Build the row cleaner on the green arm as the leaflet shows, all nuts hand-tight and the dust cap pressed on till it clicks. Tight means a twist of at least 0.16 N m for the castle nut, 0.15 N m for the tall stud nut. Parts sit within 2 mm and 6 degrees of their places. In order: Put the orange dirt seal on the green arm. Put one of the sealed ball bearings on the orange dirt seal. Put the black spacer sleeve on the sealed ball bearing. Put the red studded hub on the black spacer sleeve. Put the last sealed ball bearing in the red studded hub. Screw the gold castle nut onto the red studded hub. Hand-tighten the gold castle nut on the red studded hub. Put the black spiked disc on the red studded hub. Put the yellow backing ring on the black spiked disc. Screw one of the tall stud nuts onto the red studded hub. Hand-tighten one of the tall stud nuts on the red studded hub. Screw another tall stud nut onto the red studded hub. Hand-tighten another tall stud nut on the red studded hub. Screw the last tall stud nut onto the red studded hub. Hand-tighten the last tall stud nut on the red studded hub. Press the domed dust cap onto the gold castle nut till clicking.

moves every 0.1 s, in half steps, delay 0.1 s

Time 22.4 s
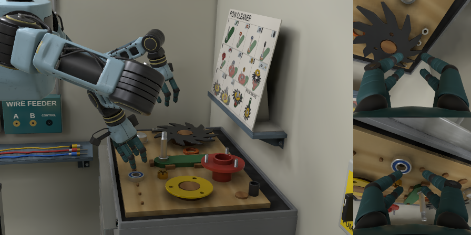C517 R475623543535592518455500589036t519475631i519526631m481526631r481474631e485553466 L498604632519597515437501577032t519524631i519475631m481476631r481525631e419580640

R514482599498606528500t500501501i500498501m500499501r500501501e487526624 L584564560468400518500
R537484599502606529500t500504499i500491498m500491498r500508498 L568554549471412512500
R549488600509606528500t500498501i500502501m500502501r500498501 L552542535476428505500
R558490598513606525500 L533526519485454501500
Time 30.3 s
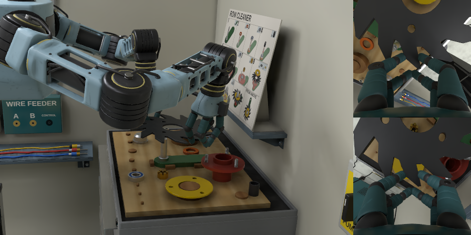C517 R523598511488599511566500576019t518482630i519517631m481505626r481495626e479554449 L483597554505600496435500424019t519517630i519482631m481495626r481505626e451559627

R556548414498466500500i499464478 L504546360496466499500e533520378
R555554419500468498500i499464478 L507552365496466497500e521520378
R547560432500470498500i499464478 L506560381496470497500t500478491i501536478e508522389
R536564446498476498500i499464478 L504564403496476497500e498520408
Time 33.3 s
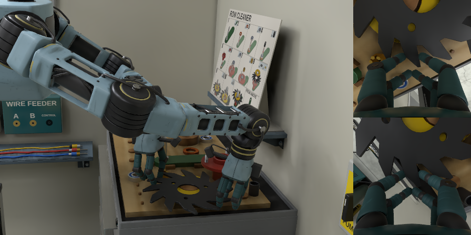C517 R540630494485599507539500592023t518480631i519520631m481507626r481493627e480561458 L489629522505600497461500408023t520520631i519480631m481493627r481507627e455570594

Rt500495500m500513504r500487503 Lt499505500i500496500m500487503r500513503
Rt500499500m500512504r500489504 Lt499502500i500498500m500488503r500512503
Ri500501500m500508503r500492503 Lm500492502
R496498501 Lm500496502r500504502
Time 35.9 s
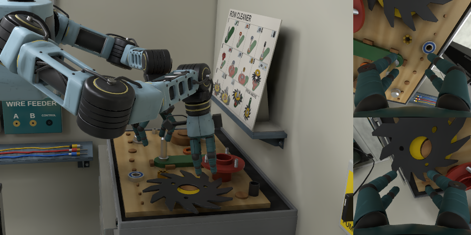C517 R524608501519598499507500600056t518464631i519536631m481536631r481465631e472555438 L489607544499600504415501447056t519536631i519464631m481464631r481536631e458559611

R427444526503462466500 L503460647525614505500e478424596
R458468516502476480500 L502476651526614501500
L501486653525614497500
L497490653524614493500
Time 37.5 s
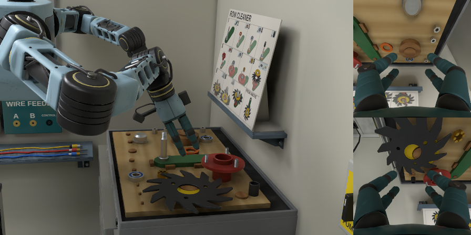C517 R511597507542591508480500598056t518464631i519536631m481536631r481464631e465551429 L490597615542590508481500598056t519536631i519464631m481464631r481536631e410538661

hold
R498500498 L498500498
hold
hold
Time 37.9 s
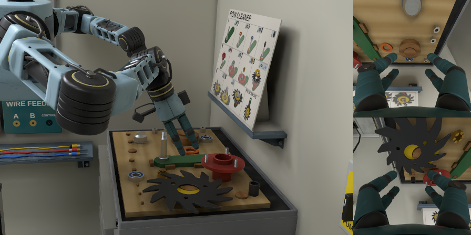C517 R511597507542591508480500598056t518464631i519536631m481536631r481464631e465551429 L489597615542590508481500598056t519536631i519464631m481464631r481536631e410538661

hold
hold
L513510488500484500500t500501500i500498500m500499500r500502500
L530524475500466500500
L555542460500444500500
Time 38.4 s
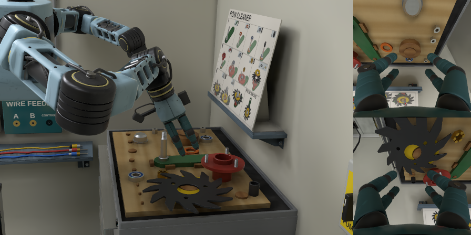C517 R511597507542591508480500598056t518464631i519536631m481536631r481464631e465551429 L490597614542590509478500598056t519536631i519464631m481464631r481536631e411538661

L572554447500426500500
L582562437500412498500
L586566430502406498500
L584564429503408496500e628550365
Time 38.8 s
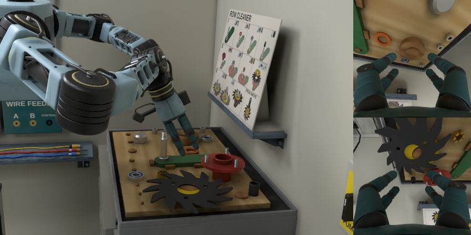C517 R511597507542591508480501598056t518464631i519536631m481536631r481464631e465551429 L500605608536591522447500585058t519537631i519462631m481463631r481538631e434545650

L577560434503412496500e605544358
L560550445501428496500
L543538458501444496500
L523522476500468498500
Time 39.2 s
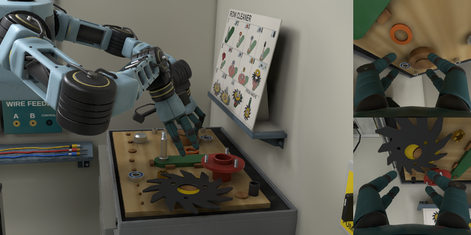C517 R511597506542591508480500598056t518464631i519536631m481536631r481464631e465550429 L516618596516590540408499539058t519537631i519462631m481463631r481538631e453553627

L508510489500486498500
L500502500
hold
hold
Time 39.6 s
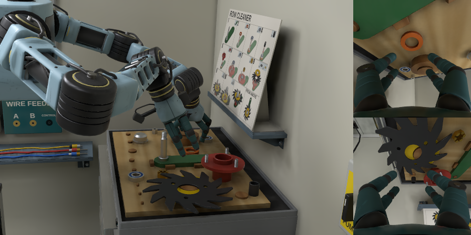C517 R511597506542591508480500598056t518464631i519536631m481536631r481464631e465550429 L519621592510590543403499525058t519537631i519462631m481463631r481538631e457555619

hold
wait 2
L500498502
hold
hold
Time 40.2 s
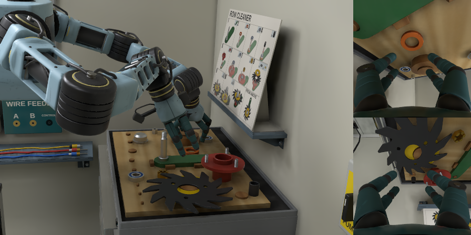C517 R511597506542591508480500598056t518464631i519536631m481536631r481464631e465550429 L519621593511590543403500526058t519537631i519462631m481463631r481538631e456555619

hold
L498516502
L498534502
L497546504
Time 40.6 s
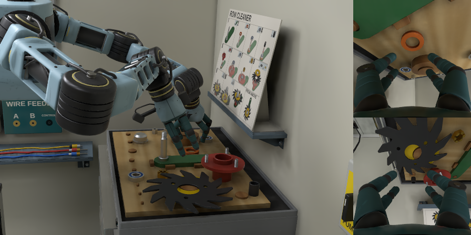C517 R511597506542591508480500598056t518464631i519536631m481536631r481464631e465550429 L519622593511590543403500526058t519537631i519462631m481463631r481538631e457555619

L497546504500498498500
L497542504
L498536502
L498522500
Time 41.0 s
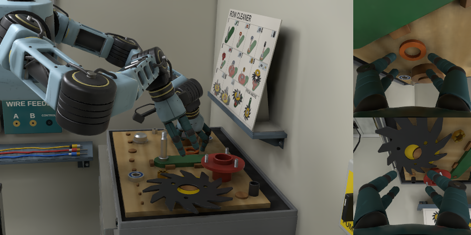C517 R511597506542591508480500598056t518464631i519536631m481536631r481464631e465550429 L519630593511590543403500525058t519537631i519462631m481463631r481538631e456559616

hold
L498506502
hold
hold
L497504504498502502500
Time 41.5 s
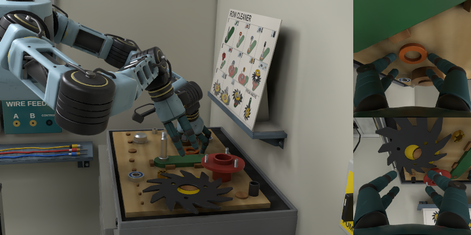C517 R511597506542591508480500598056t518464631i519536631m481536631r481464631e465550429 L519631593511590543403500525058t518537631i519462631m481463631r481538631e456560615

L497500504t500495500i500505500m500505500r500495500
hold
Lt500495500m500505500r500495500
Lt500495500i500505500m500505500r500495500
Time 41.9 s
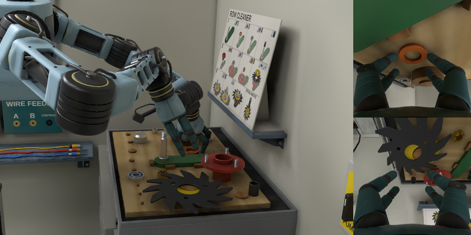C517 R511597506542591508480500598056t518464631i519536631m481536631r481464631e465551429 L520631593511590542403500525055t518535631i519463631m481466631r481535631e456560616

Lt500495500i500505500m500505500r500495500
Lt500495500i500505500r500495500
Lt500499500i500503500m500502500r500498500
Lt500498500i500506500m500503500r500497500
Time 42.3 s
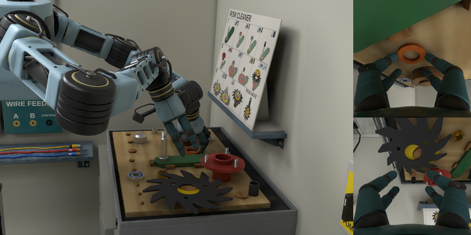C517 R511597506542591508480500598056t518464631i519536631m481536631r481464631e465550429 L519631593511590542403500525049t518531631i519465631m481471631r481529631e456560616

hold
Lt500496499i500507499m500504499r500496499
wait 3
L498498502t500497500i500506500
L498496502
L498494502
L496492501m500500501r500501501
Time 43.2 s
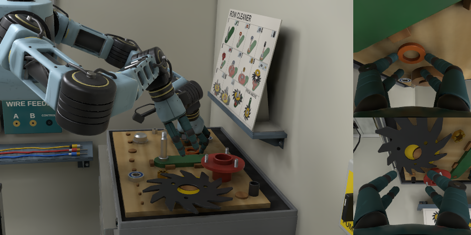C517 R511597506542591508480500598056t518464631i519536631m481536631r481464631e465550429 L520631593511590542403500525048t518531631i519466631m481475630r481525630e456560616

L496492501
L496490501
L498486502
L498476500500502500500
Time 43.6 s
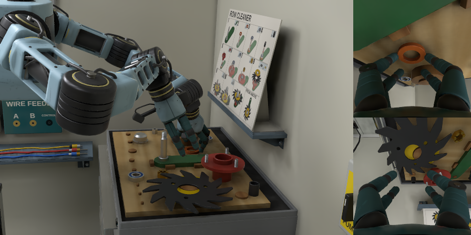C517 R511597506542591508480500598056t518464631i519536631m481536631r481464631e465550429 L519630593511590542403500525048t518531631i519466631m481475631r481526631e456559617

L496470499500504500500
L493466494500510500500
L489466492500516500500e500480518
L485464485500526500500
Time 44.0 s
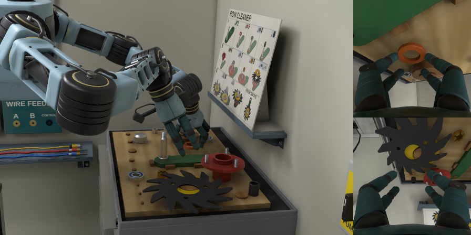C517 R511597506542591508480500598056t518464631i519536631m481536631r481464631e465550429 L519625593513590541404500529048t518531631i519466631m481475631r481526631e456557618

L482460480502534500500
L475456470502546500500
L473450464500556500500
L466442456500566502500
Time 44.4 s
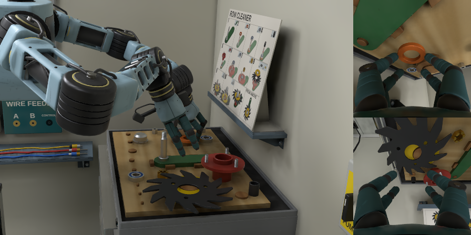C517 R511597506542591508480500598056t518464631i519536631m481536631r481464631e465551429 L516618588522590538414500551048t518531631i519466631m481475631r481526631e455554623

L463436450500574502500
L458432445500580502500e488458536
L457432442500584502500
L453438439500582502500
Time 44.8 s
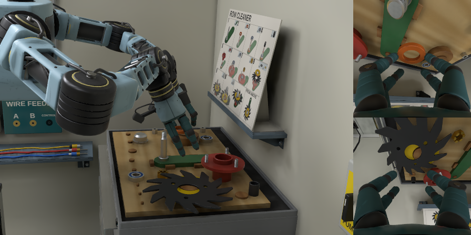C517 R511597506542591508480500598056t518464631i519536631m481536631r481464631e465551429 L511608580535590526440500580048t518531631i519466631m481475631r481526631e453548630

L453444439500578502500
L458452446500570502500
L463458454500560502500
L471464463500548500500
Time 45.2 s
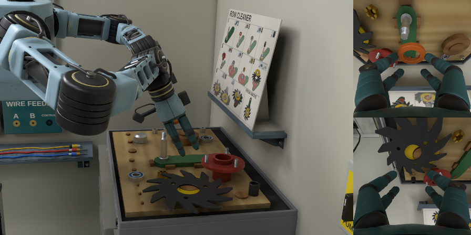C517 R511597506542591508480500598056t518464631i519536631m481536631r481464631e465551429 L503597568543590506488499599048t518531631i519466631m481475631r481526631e450542635

L477472471500538500500
L485482483500524500500
hold
hold
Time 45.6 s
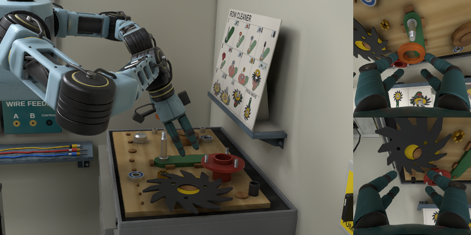C517 R511597506542591508480500598056t518464631i519536631m481536631r481464631e465551429 L499592563543590497510499600048t518531631i519466631m481475631r481526631e450540637

hold
L498502502
L498516502498498502500
L499532504
L499550506
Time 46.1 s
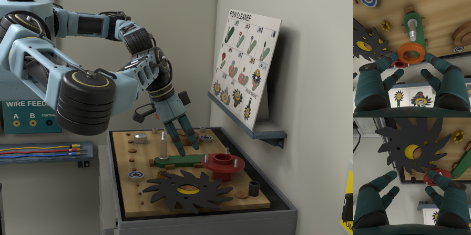C517 R511597506542591508480500598056t518464631i519536631m481536631r481464631e465551429 L499593563543590496510500599048t518531631i519466631m481475631r481526631e449540637

L499564506
L497576504
L498586502
L496588501
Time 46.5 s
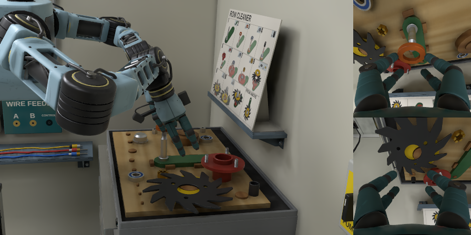C517 R511597506542591508480500598056t518464631i519536631m481536631r481464631e465551429 L500604563542591496510500600048t518531631i519466631m481475631r481526631e449545637

L496586499
L496574499
L496560499
L496542501
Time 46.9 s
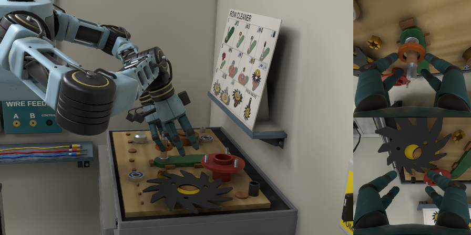C517 R511597506542591508480500598056t518464631i519536631m481536631r481464631e465551429 L500619563542591496510500600048t518531631i519466631m481475631r481526631e448553635

L496530501
L498522502
L498520502
L498512500
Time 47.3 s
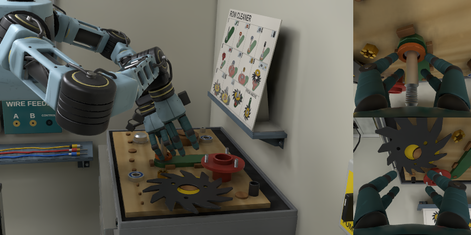C517 R511597506542591508480500598056t518464631i519536631m481536631r481464631e465551429 L500626564542591496510500600048t518531631i519466631m481475631r481526631e447556634

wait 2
Lt500497500i500504500
Lt500499500i500501500
Lt500501500i500499500m500499500r500501500
Lt500503500i500497500m500496500r500504500
Lt500505500i500495500m500494500r500506500
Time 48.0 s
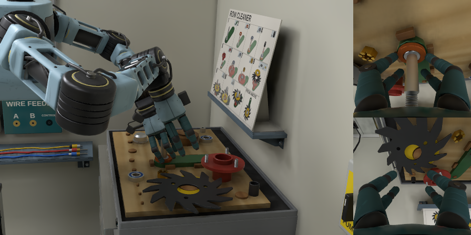C517 R511597506542591508480500598056t518464631i519536631m481536631r481464631e465551429 L500627563542591496510500600050t518532631i519466631m481475631r481527631e447557633

Lt500509500i500491500m500487500r500512500
Lt500505500i500495500
Li500499500
hold
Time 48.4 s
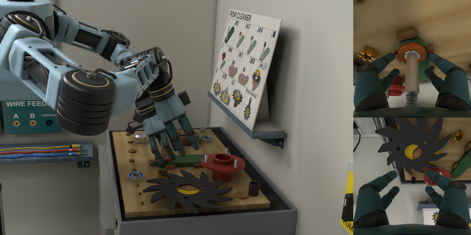C517 R511597506542591508480500598056t518464631i519536631m481536631r481464631e465551429 L500628563542591496510500600064t518539631i519459631m481464631r481537631e447557633

hold
R482510517500492500500 L496474501
R464524536500484500500 L496446501500498498500
R441540559500474502500 L498416502500496498500
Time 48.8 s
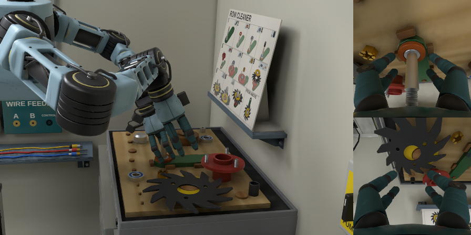C517 R511597507541591509479500598056t518464631i519536631m481536631r481464631e465551429 L500627563542591496510500600062t518539631i519460631m481462631r481539631e447556634

R428552575500466502500 L496398507500492500500
R417560585500462502500e522542543 L492384531500486500500
R413564588500460502500e523544550 L486384560500482500500
R413564588500458502500 L477412601500480500500
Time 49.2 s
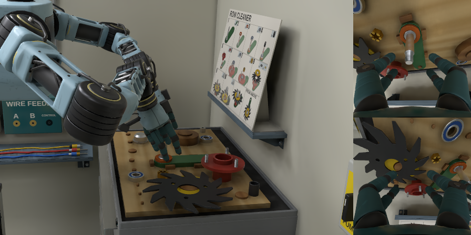C517 R497607521538591517459501591056t518464631i519536631m481536631r481464631e468557435 L499607566543590498504500600062t518539631i519461631m481462631r481539631e447550637

R415560585500460502500 L470448635500480502500
R428550573500466502500 L466476656500480502500e386468589
R442538555500474502500 L464488664500482502500
R465522534502484502500 L465492662502482500500
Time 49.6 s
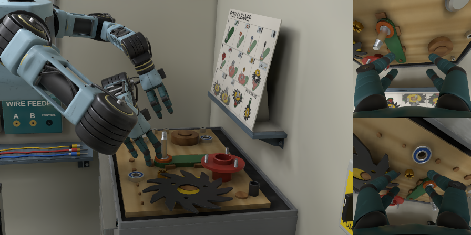C517 R485617534533592523441501580056t518464631i519536631m481536631r481464631e471565445 L495598586543590502494501600062t518539631i519461631m481462631r481539631e433543651

R483510513 L466492656502482500500
L471494633502484500500
L474494605502488500500
L483498564502492500500
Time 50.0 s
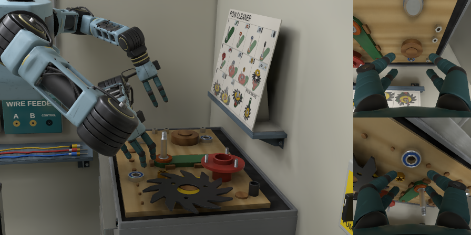C517 R480620538530592526435500576056t518464631i519536631m481536631r481464631e472568448 L489597616543590506483501598062t518539631i519461631m481462631r481539631e410539661

L492498529
hold
hold
hold
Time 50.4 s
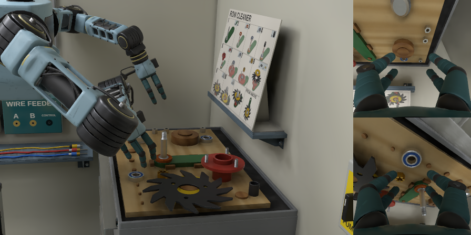C517 R481620538530592526435500576056t518464631i519536631m481536631r481464631e471568448 L488597622542590508480501598062t518539631i519461631m481462631r481539631e403537662

hold
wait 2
R498500498 L497498495
hold
hold
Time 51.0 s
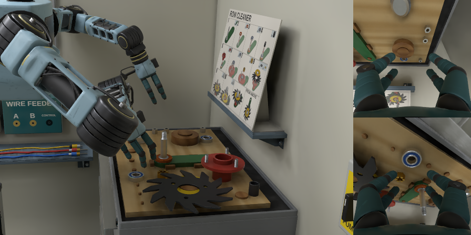C517 R481620538530592526435500576056t518464631i519536631m481536631r481464631e471568448 L487597622542590508480500598062t518539631i519461631m481462631r481539631e403538662

hold
hold
R498516498
R499532496498500498500
R499544496
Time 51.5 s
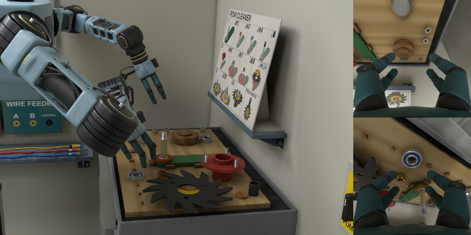C517 R481621538530592526435500576056t518464631i519536631m481536631r481464631e471568448 L487596622542590508480500598062t518539631i519461631m481462631r481539631e403538662

R499544496
R496540497
R496532497t500506500i500494500m500494500r500506500
R496520497t500512500i500488500m500488500r500512500
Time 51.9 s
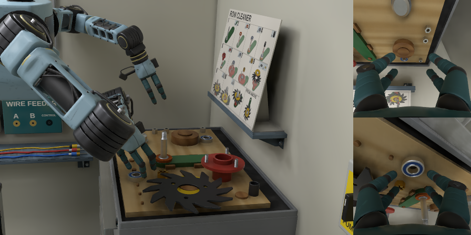C517 R481629538531592525435501576056t518464631i519536631m481536631r481464631e470570448 L487596622542590508480500598062t518539631i519461631m481462631r481539631e403538662

Ri500488500m500488500
Rt500502500i500495499m500495499r500505499
Rt500504499i500490497m500493498r500507498
Rt500508497i500483495m500489496r500512496
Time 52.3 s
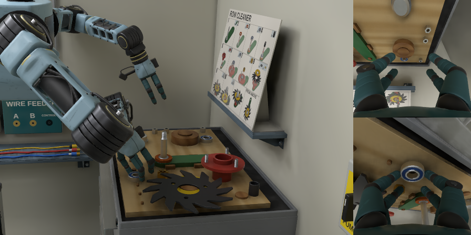C517 R480631538531592525435501576043t518471631i519530632m481526631r481475631e469571448 L487596622542590508480500598062t518539631i519461631m481462631r481539631e403538662

Ri500484496r500511497
Rt500513497i500482496m500489497r500511497
Ri500482496
hold
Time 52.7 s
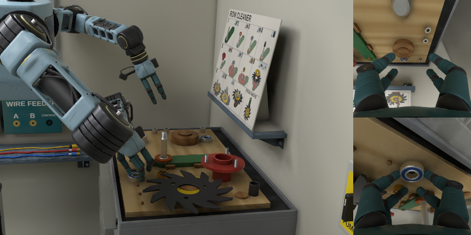C517 R481631538531592525435501576041t518471630i519529631m481516627r481485628e469571448 L487597622542590508480500598062t518539631i519461631m481462631r481539631e403538662

Rm500498500
hold
R498496500
R498482500
R500466500502500502500
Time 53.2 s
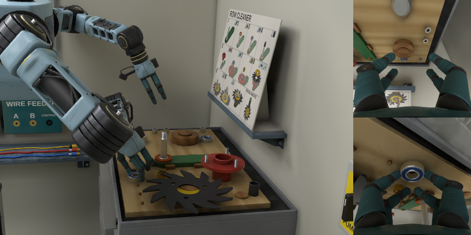C517 R481631538531592525435501576041t518472630i519529631m481511627r481489627e469571448 L487596622542590508480500598062t518539631i519461631m481462631r481539631e403538662

R505452507502502502500
R511442517
R522430533500504500500
R533420548500506498500
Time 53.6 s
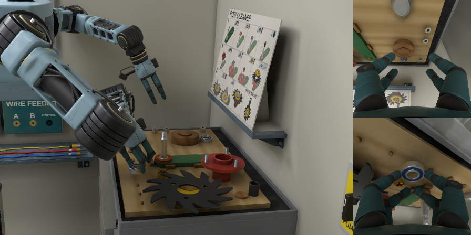C517 R481625538530592526436500576041t518472630i519530631m481511627r481489627e471569449 L487596622542590508480500598062t518539631i519461631m481462631r481539631e403538662

R544408566500510500500
R551398580500512500500 L498500500
R557398589500512500500
R557406589500510498500i500480495
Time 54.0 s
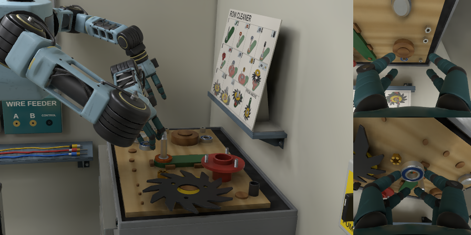C517 R489609550531592524440500580041t518472630i519530631m481511627r481489627e478566461 L487596622542590508480500598062t518539631i519461631m481462631r481539631e403538662

R548424575500508498500
R534442554502506498500
R519464528
R506482509502502498500
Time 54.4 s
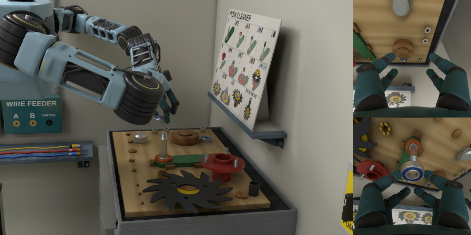C517 R498594564532592522444500583041t518472630i519530631m481511627r481489627e483560477 L487597622542590508480500598062t518539631i519461631m481462631r481539631e403538662

hold
R498498498
hold
hold
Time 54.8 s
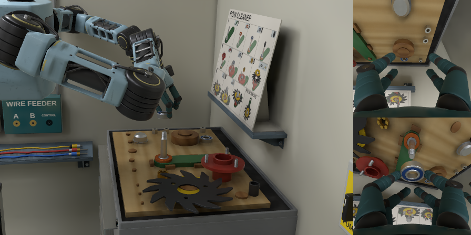C517 R499592565533592522445500584041t518472630i519530631m481511627r481489627e484559479 L487597622542590508480500598062t518539631i519461631m481462631r481539631e403538662

hold
R499508496
R499526496
R499544496
